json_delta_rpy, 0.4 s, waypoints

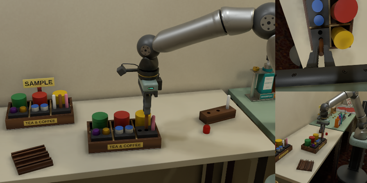R 450 -335 957, 0 0 -100, -8 -100 0, 12. Camera 745 754 1573, -21 -87 -44, -97 23 2

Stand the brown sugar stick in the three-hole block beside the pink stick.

{"arm": {"position": {"x": 0.8, "y": 0.6, "z": -6.1}, "rotation": {"roll": 0.4, "pitch": 0.3, "yaw": 0.0}, "grip": 0.08}}
